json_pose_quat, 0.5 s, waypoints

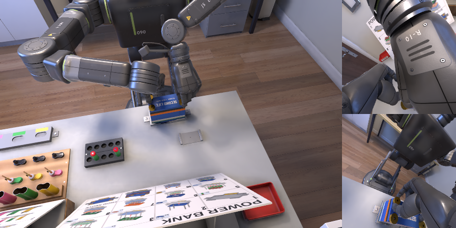R 413 -52 102, 0 0 -100, -98 19 0, 8, tips 16 31 124, 15 62 125, 7 45 62, -10 43 56, -22 42 51. L 455 53 103, 0 0 -100, -99 -16 0, 9, tips 16 -30 124, 15 -63 125, 6 -45 63, -10 -43 56, -22 -41 51. Base. Camera 899 -52 669, -57 8 -82, 19 98 -3
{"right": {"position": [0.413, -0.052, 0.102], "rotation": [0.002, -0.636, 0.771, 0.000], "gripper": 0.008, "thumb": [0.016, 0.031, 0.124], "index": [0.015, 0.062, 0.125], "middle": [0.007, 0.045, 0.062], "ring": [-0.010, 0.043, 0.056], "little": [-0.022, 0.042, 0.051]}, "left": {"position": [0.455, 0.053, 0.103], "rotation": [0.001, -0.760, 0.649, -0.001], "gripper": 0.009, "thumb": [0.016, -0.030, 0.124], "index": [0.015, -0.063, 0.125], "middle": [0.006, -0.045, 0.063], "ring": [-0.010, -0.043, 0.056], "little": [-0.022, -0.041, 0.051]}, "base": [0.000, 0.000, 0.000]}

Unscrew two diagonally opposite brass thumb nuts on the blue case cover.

{"right": {"position": [0.413, -0.052, 0.117], "rotation": [0.000, -0.480, 0.877, 0.000], "gripper": 0.015, "thumb": [0.016, 0.026, 0.124], "index": [0.016, 0.067, 0.126], "middle": [0.007, 0.044, 0.065], "ring": [-0.010, 0.042, 0.057], "little": [-0.021, 0.041, 0.051]}, "left": {"position": [0.455, 0.053, 0.118], "rotation": [0.001, -0.624, 0.781, 0.000], "gripper": 0.016, "thumb": [0.016, -0.026, 0.124], "index": [0.015, -0.068, 0.125], "middle": [0.006, -0.045, 0.066], "ring": [-0.010, -0.041, 0.058], "little": [-0.021, -0.040, 0.053]}}
